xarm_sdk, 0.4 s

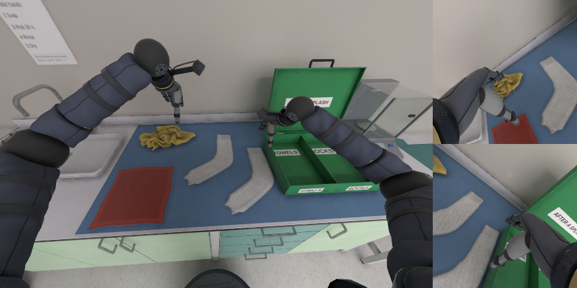R 594 -271 1070, 1 4 -100, 100 -5 1, 96, tips 15 -12 123, 21 106 124, 4 106 125, -13 107 122, -28 104 102. L 615 83 1202, 0 0 -100, -100 0 0, 96, tips 15 12 123, 21 -106 124, 4 -106 125, -13 -107 122, -28 -104 102. Base. Head -6 43. Camera 133 -8 1477, 73 -7 -68, -10 -100 0
right.set_servo_cartesian([593.6, -270.8, 1070.4, 179.6, -2.3, 87.2])
right.set_gripper_position(850)
right.move_thumb(14.9, -12.0, 123.1)
right.move_index(21.1, 105.6, 124.2)
right.move_middle(4.0, 106.3, 125.3)
right.move_ring(-12.5, 106.7, 121.6)
right.move_little(-28.2, 104.4, 102.2)
left.set_servo_cartesian([614.8, 82.8, 1202.4, 180.0, 0.0, -90.0])
left.set_gripper_position(850)
left.move_thumb(15.1, 12.0, 123.1)
left.move_index(21.1, -105.7, 124.2)
left.move_middle(4.0, -106.2, 125.3)
left.move_ring(-12.5, -106.9, 121.5)
left.move_little(-28.1, -104.4, 102.2)
base.move(0.0, 0.0, 0.0)
head.move(-5.7, 43.0)

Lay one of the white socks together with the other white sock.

right.set_servo_cartesian([601.6, -247.3, 1078.3, 178.0, -0.1, 89.4])
left.set_servo_cartesian([614.6, 82.5, 1202.6, 180.0, 0.0, -90.0])
